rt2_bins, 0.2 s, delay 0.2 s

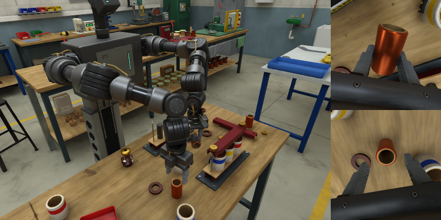R 648 -182 108, 0 0 -100, 100 0 0, 64. L 568 55 91, 0 0 -100, -68 -73 0, 41. Base. Camera 980 -609 695, -57 65 -49, 76 65 -3

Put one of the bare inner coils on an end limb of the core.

0 128 128 128 128 128 128 106 127 126 128 128 128 172 188 128 128 128
